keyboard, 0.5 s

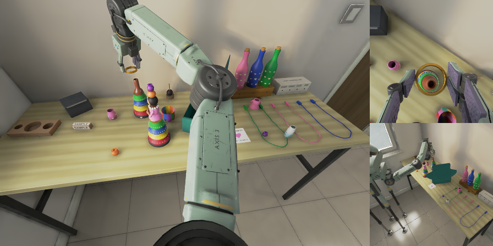R -241 284 658, -26 88 41, 74 -9 66, 54. Base. Camera 547, 0 69 72, 100 0 0

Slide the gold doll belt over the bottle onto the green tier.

> d9 f17 s4 q2 x10
